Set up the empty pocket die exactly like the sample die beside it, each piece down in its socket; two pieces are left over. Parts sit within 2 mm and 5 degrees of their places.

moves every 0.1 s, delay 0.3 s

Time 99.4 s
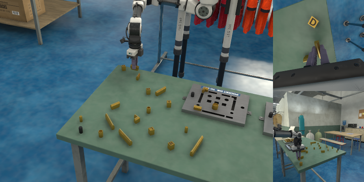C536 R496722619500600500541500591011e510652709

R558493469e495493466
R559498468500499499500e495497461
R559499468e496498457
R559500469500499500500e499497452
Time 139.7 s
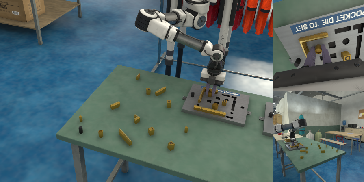C536 R591729561501600499593499463019e508644591

hold
R500500500500500500510
R501500500500500500507
hold
R500500500
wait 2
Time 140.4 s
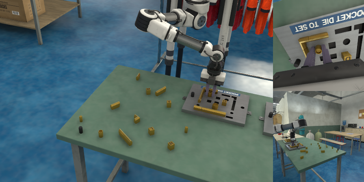C536 R591729561501600499593499463029e508644591

hold
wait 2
R500492500e501491502
R498484501500500500506e499487506
R489477506
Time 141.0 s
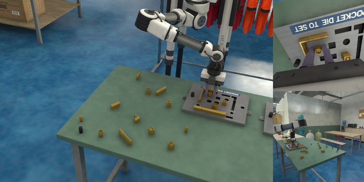C536 R591729561501600499593499463026e508644591

R477474512500499500500
R460479520501498500500
R447488528501498500500e467492566
R440495531500498500500e470496577
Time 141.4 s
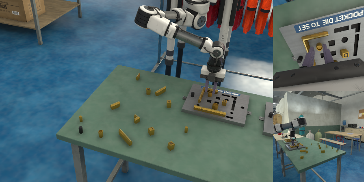C536 R588722563501600499593499464031e504638598

R439499531500498500500e475500583
R439500529501498500500e484502582
R439500529501498501500e492503582
R440501531500498501500e501504581
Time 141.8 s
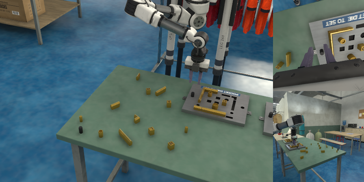C536 R565717574501600499594499467032e491637630

R440501533500498500500e509504580
R440500533501497500500e515503572
R440501531e518505563
R443503528500498501500e519507552
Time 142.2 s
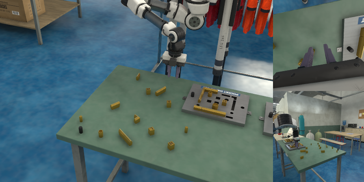C536 R538717586501600499595499469032e490638665

R447505526500498501500e517508541
R456509522e513507529
R467512517500499501500e509506518
R480514510e504507509
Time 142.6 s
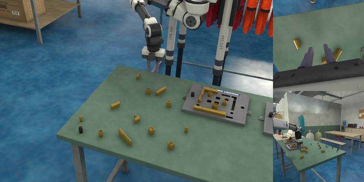C536 R513718599501600499596499473032e498641689

R489513505
R496509501
R499503500500500500500
hold
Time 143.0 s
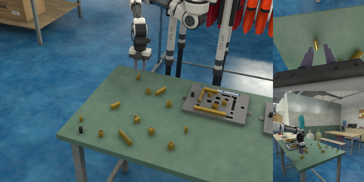C536 R501723605500600499597500474032e500645694

hold
R499503499500503500500
R498508499500506500500
R499512499500505500500
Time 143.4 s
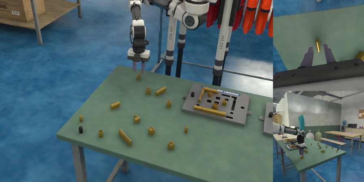C536 R500725605500600500597500474032e500645694

R500514499
R500513500
R500509500500500500468
R500505500
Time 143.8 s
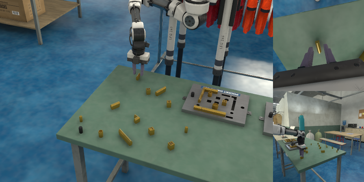C536 R500729605500600500595500468032e499648694

R500503500
hold
hold
hold
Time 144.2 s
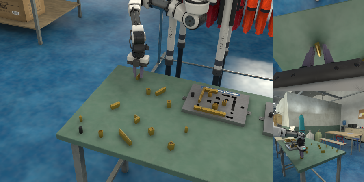C536 R500732605500600500595500468012e499649693

hold
R500494500
R501486499
R504475497500499500500e502485497
R510468492500496500500e501480494
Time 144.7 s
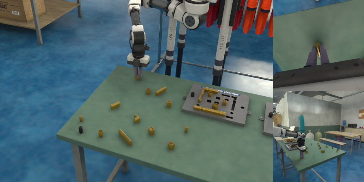C536 R500731605500600500595500468011e499649693

R523468481500490500500e494483481
R536473470500485500500e487487467
R544483462500481500500e481491453
R548493460500480500500e479497445
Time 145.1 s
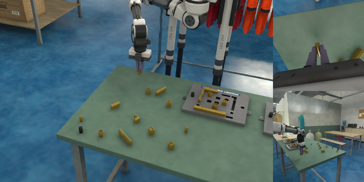C536 R505719601500600499597500475011e498642690

R549498460500480500500e481499438
R549500459500480500500e485500433
R549500459500479499500e491501429
R548500459500479499500e497502428
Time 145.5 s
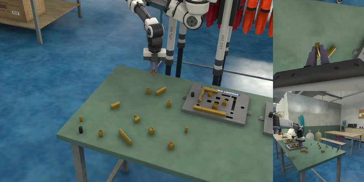C536 R525715585499600500600501504011e490640667

R548500459499479500500e503502428
R549500459499480500500e509503429
R549499459499480500500e515504431
R549499459499480499500e521505434
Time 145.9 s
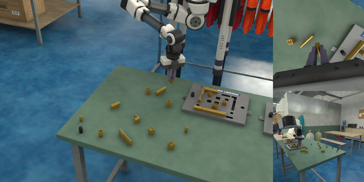C536 R546715567500600500594500534011e489640636

R549500459499479499500e526506437
R549500459500479500500e529508440
R549499459500480500500e535506443
R549500459499480500500e538506448
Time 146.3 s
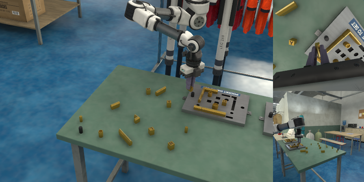C536 R568715550500600500580500561011e498642607

R549501459499479500500e541508452
R547502459499480500500e542511457
R543506463499482499500e542511463
R536512469499485499500e535512472
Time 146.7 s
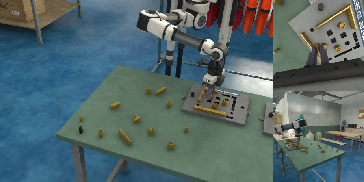C536 R590715533500600500557500582011e515645583

R523519480499490500500e523515482
R510523490499495500500e511514491
R502520496e503509497
R499512498
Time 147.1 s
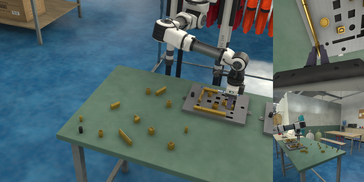C536 R605720521500600500538500593011e530651571

R500506500
hold
hold
hold
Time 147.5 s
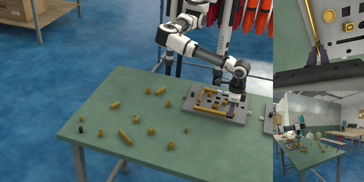C536 R606726519500600499537500593011e531654570

R499500500
R499501500
R499503501501500500500
R499504501
R499504500
R500504500
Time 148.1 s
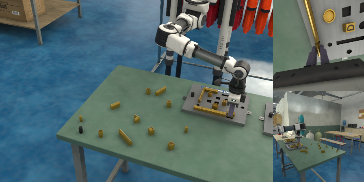C536 R606727520500600500537500593011e531654570

R500505500
R500507500
R500505500
hold
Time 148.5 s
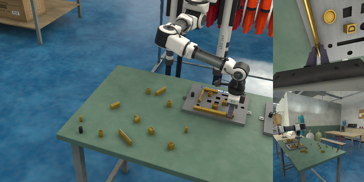C536 R606728520500600500537500593011e531655570

hold
R501501500500500500510
R501501500500500500507
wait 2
R500501500
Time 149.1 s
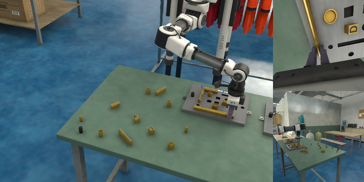C536 R606730520500600500537500593011e531656570

hold
hold
hold
R500492500
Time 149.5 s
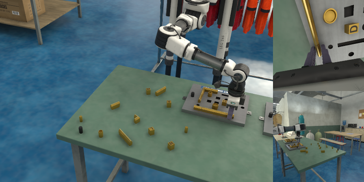C536 R606730520500600500537500593018e531656570

R498483499500500500516
R489476495
R477474491e490485508
R459479484500501500500e481488514
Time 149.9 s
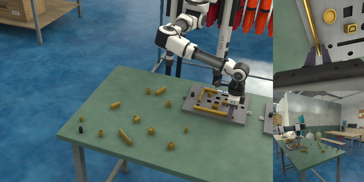C536 R605726520500600500537500593018e530654570

R445487479e477494517
R438495476500502500500e478501516
R437499476e481502515
R440502477500502500500e485503512
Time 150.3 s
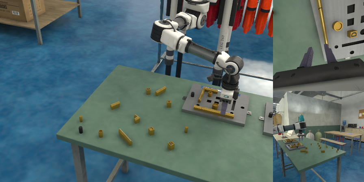C536 R589718513500600500537500593034e523650575

R445505479
R455509482
R466513486
R480514492499501501500
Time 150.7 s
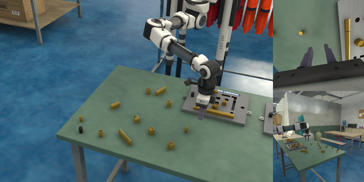C536 R564718503501600500540499592034e516652580

R490513496
R497508499
hold
R500500500500500500500
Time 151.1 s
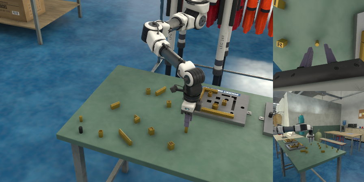C536 R554724499500600500541500591034e515656581

hold
R500501500
R500507499
R500514499e501504499
R500516499
R500515500500500500466
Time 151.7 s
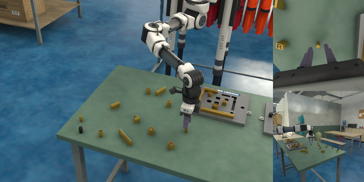C536 R554725499500600500541500591034e515657581

R500510500
R500505500
hold
hold
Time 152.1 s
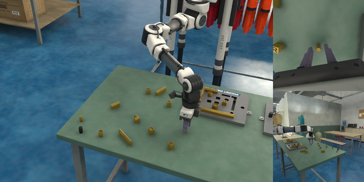C536 R554732499500600500541500591034e515660580

hold
hold
hold
hold
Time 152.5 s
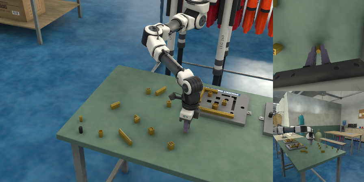C536 R554732499500600500541500591013e515660580

R500493500
R501486500
R504476502
R510470506e499482503
R525468513e502479500
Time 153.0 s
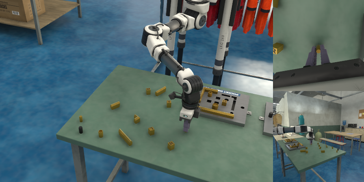C536 R554729499500600500541500591013e515659581

R539472519501499500500e505481498
R549482524e506487497
R553492526500499500500e508491495
R554498527500498500500e511494492
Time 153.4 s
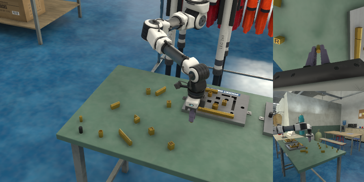C536 R563717504500600500540500592013e516651581

R554500527e514496489
R555501527e517497487
R554503526500499499500e519499486
R548508523e519503486
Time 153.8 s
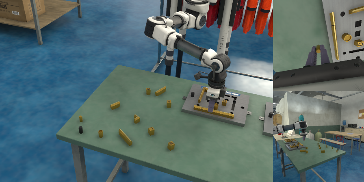C536 R586715515499600499538501592013e520648578

R540514519501499499500e519506486
R527520513
R514523508500499500500
R505518503
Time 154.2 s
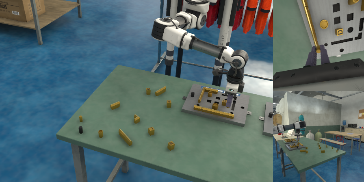C536 R607718526500600500537500593013e529648572

R501512500
hold
hold
hold
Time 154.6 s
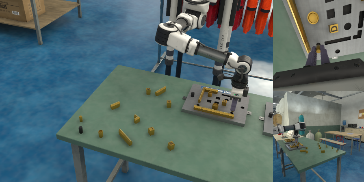C536 R610726528500600500536500593013e531653570

R500500500
R500502500
R500503501
R500504500
R500505500
